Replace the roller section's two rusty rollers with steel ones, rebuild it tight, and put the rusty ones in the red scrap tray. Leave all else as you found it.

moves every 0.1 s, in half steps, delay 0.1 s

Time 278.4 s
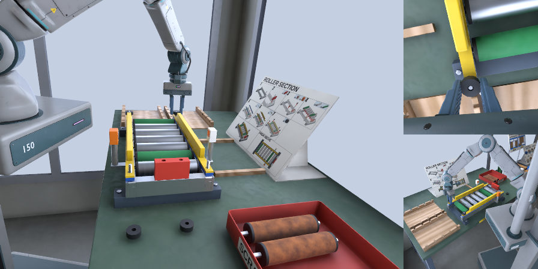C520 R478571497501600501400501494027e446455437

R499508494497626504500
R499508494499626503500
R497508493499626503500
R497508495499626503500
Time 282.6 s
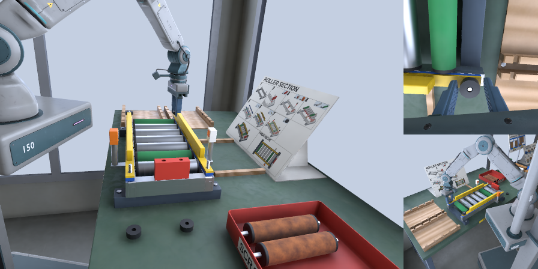C520 R478571497500600500449500586039e437453447

R497500499500378500500
R498500501502376499500
R500500500502376499500
R500500500499376498500
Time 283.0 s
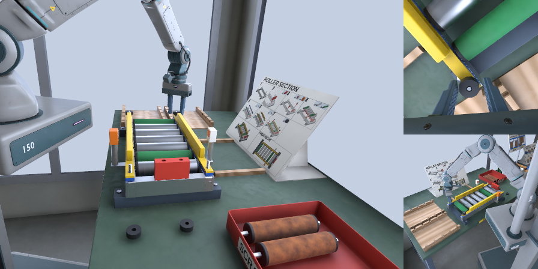C520 R478571496500600500401500517039e443455440

R500500500499378498500
R498500501500378500500
R499500498502378499500
R500500500502376499500
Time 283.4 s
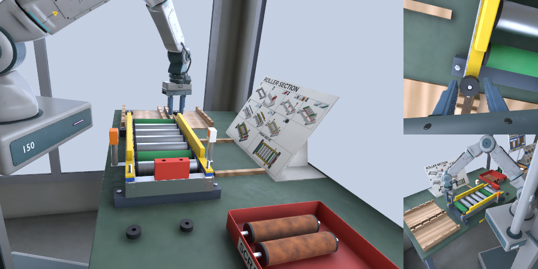C520 R478571496500600500423500436039e449458434

R500500500502376499500
R500500500500376500500
R501500497499376498500e531530468
R500500500501376497500
